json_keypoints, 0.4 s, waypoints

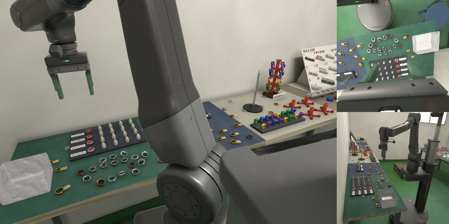R 465 242 1120, -1 0 -100, 0 100 0, 80. Base. Camera -197 123 1358, 85 -24 -47, -28 -96 -3
{"arm": {"points": [466.6, 241.8, 1240.3, 465.7, 191.4, 1120.4, 465.3, 291.7, 1120.3]}, "base": [0.0, 0.0, 0.000]}

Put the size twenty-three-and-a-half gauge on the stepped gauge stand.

{"arm": {"points": [525.9, 360.6, 1158.8, 512.4, 320.7, 1039.7, 507.2, 398.9, 1039.9]}, "base": [-0.2, 0.0, 0.000]}
